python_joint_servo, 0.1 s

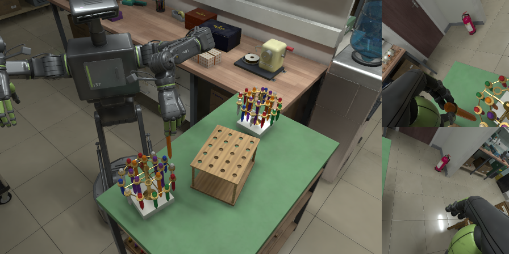R joints 129 68 -82 113 -85 98 -134, 398 -298 414, -1 0 -100, 100 0 -1, 96, tips 15 -12 123, 21 106 124, 4 106 125, -13 107 122, -28 104 102. L joints 128 37 -108 85 91 -75 51, 575 192 374, -1 0 -100, -100 -7 1, 10, tips 14 -33 125, 24 -59 126, 6 -57 124, -10 -41 59, -21 -40 54. Torso joints 460. Base. Camera 1297 84 1067, -71 18 -68, 25 97 0
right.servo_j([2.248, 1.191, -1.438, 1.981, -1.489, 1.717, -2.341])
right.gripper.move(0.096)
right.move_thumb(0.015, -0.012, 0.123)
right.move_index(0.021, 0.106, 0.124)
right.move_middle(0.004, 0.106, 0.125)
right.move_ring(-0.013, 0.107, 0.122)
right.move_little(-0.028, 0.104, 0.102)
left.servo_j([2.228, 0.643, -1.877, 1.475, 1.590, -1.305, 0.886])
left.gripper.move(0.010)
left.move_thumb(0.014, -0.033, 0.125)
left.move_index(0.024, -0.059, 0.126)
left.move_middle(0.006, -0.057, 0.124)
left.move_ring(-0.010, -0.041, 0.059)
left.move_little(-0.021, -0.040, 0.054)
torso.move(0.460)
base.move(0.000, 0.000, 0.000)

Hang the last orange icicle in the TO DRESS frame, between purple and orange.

right.servo_j([2.248, 1.193, -1.438, 1.983, -1.489, 1.716, -2.340])
left.servo_j([2.170, 0.499, -1.844, 1.329, 1.592, -1.283, 0.863])
left.gripper.move(0.000)
left.move_thumb(0.015, -0.038, 0.123)
left.move_index(0.023, -0.054, 0.124)
left.move_middle(0.006, -0.056, 0.124)
